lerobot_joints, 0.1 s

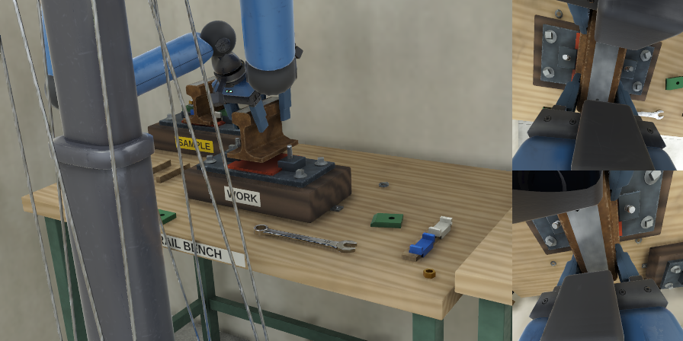R joints -35 18 89 1 -107 -144, 456 50 192, -1 0 -100, 1 100 0, 57. L joints -40 -15 123 -14 -90 38, 363 50 193, 38 0 -92, 0 -100 0, 57. Torso joints 812. Base. Camera -892 -899 631, 75 57 -33, 58 -81 -8
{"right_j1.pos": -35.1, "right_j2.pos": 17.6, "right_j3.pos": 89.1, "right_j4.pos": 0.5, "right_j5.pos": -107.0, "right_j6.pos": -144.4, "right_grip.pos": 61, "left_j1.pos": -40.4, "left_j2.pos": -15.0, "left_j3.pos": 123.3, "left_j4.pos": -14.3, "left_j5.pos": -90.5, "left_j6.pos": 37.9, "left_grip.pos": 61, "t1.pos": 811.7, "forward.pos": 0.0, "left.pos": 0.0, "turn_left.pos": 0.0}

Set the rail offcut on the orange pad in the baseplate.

{"right_j1.pos": -35.3, "right_j2.pos": 17.2, "right_j3.pos": 90.0, "right_j4.pos": 0.3, "right_j5.pos": -107.6, "right_j6.pos": -144.2, "right_grip.pos": 50, "left_j1.pos": -41.4, "left_j2.pos": -15.6, "left_j3.pos": 123.8, "left_j4.pos": -14.9, "left_j5.pos": -90.6, "left_j6.pos": 38.7, "left_grip.pos": 50, "t1.pos": 813.0, "forward.pos": 0.0, "left.pos": -0.1, "turn_left.pos": 0.0}
